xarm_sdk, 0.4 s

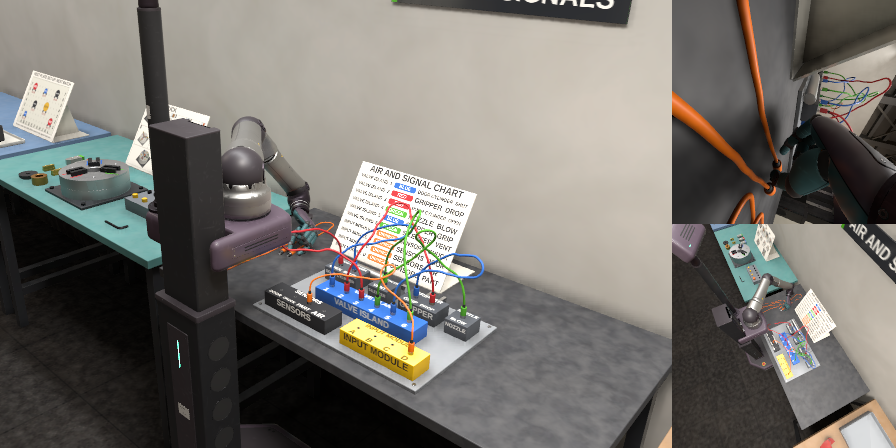R 401 161 813, -81 -12 -57, 14 -99 0, 13, tips 15 27 125, 15 67 126, 7 43 74, -10 40 66, -22 39 60. Base. Camera -915 -1183 1726, 68 61 -40, 67 -74 2
arm.set_servo_cartesian([401.1, 161.2, 812.9, -179.9, 55.3, 8.2])
arm.set_gripper_position(115)
arm.move_thumb(15.0, 27.0, 124.8)
arm.move_index(15.0, 66.8, 125.7)
arm.move_middle(6.6, 43.2, 74.0)
arm.move_ring(-10.0, 40.4, 66.1)
arm.move_little(-21.5, 39.1, 59.7)
base.move(0.0, 0.0, 0.0)

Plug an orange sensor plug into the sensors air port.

arm.set_servo_cartesian([402.3, 161.8, 811.6, -180.0, 55.3, 8.2])
arm.set_gripper_position(108)
arm.move_thumb(15.2, 27.7, 124.7)
arm.move_index(14.9, 66.5, 125.6)
arm.move_middle(6.6, 43.4, 73.9)
arm.move_ring(-10.0, 40.6, 65.5)
arm.move_little(-21.3, 39.1, 59.7)
base.move(0.0, 0.1, 0.0)
